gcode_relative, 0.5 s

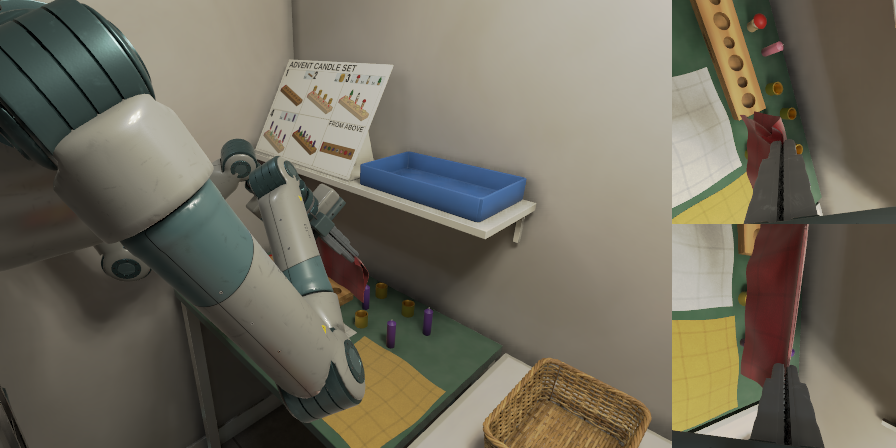R 555 -84 279, 64 -9 -76, 75 -13 65, 2. L 582 86 276, 63 -9 -77, 76 -13 64, 2. Base. Camera -4 -648 705, 62 67 -41, 74 -68 0

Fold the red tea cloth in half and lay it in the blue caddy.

T1 G91 G1 X22.3 Y-40.3 Z62.4 A-1.9 B-9.7 C3.0 S0.0
T2 G91 G1 X12.1 Y-39.5 Z62.8 A-2.4 B-9.7 C2.8 S1.5
